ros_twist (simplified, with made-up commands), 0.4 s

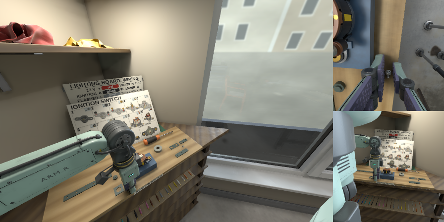R 508 -44 37, 0 0 -100, -98 -17 0, 12. Base. Camera 236 -44 483, 77 -43 -47, -48 -87 0

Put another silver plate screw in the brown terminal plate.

twist: {linear: {x: 0.000, y: 0.000, z: 0.014}, angular: {x: 0.00, y: 0.00, z: 0.00}}
gripper: {position: 0.008}
cmd_vel: {linear: {x: 0.000, y: 0.000}, angular: {z: 0.000}}
